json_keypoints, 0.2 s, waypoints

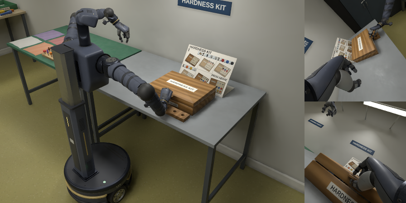R 400 -371 98, 76 41 -50, 45 23 86, 6, tips 15 32 125, 16 63 126, 6 43 75, -10 40 66, -22 39 59. L 424 68 358, 10 4 -99, -37 93 0, 12, tips 15 -28 124, 15 -66 125, 7 -43 74, -10 -40 66, -21 -39 60. Base. Camera -859 -1468 1123, 60 59 -55, 69 -72 -1
{"right": {"points": [309.4, -420.2, 157.9, 394.6, -373.5, 86.3, 406.3, -367.5, 108.8], "thumb": [15.2, 31.9, 124.9], "index": [15.6, 62.7, 125.9], "middle": [6.3, 43.3, 74.6], "ring": [-10.0, 40.0, 66.1], "little": [-21.7, 39.3, 59.3]}, "left": {"points": [411.9, 63.8, 477.6, 418.1, 83.1, 358.2, 430.1, 53.2, 358.4], "thumb": [14.9, -27.6, 124.4], "index": [15.1, -66.1, 125.3], "middle": [6.7, -43.4, 74.1], "ring": [-9.9, -40.4, 66.2], "little": [-21.3, -38.6, 59.7]}, "base": [0.0, 0.0, 0.000]}

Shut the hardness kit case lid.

{"right": {"points": [309.6, -420.6, 154.7, 395.4, -373.3, 84.5, 405.6, -367.9, 104.3], "thumb": [14.9, 34.7, 123.5], "index": [15.5, 62.6, 125.9], "ring": [-10.1, 40.1, 66.5], "little": [-21.5, 39.3, 59.4]}, "left": {"points": [412.1, 64.2, 477.6, 418.3, 83.2, 358.2, 430.3, 53.5, 358.4], "thumb": [15.0, -26.9, 124.3], "index": [15.2, -65.5, 125.0], "middle": [6.6, -43.5, 73.4], "ring": [-9.9, -40.2, 66.2], "little": [-21.1, -38.6, 59.8]}}
